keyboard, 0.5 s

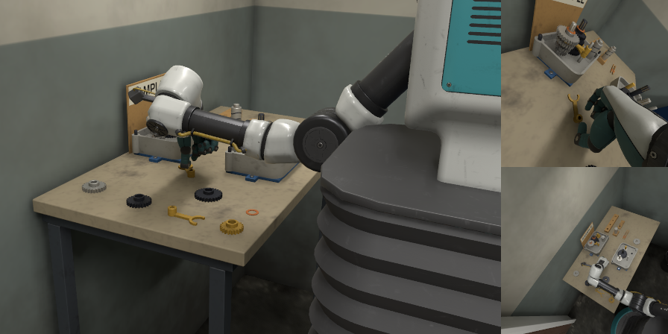R -114 434 1121, 0 100 0, 26 0 97, 15, tips 17 26 106, 18 68 107, 6 44 74, -10 40 66, -21 39 59. Base. Camera 1261, 1 36 93, 100 -4 0

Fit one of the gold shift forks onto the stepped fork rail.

> f23 w2 l1
